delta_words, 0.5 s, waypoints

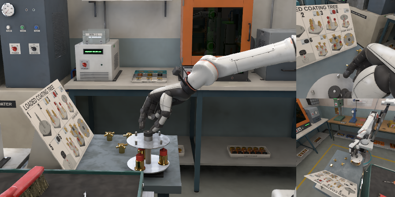R 0 433 1221, -41 87 -29, -59 -1 81, 11, tips 12 49 172, 22 101 178, 9 61 105, -14 57 94, -31 55 85. Base. Camera 588, 0 26 97, 100 0 0

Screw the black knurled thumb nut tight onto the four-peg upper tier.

R right 2 down 4 near 27 tipnear 1 open 29t516472506i500500500m500500500r500500500l501500500 B500501502
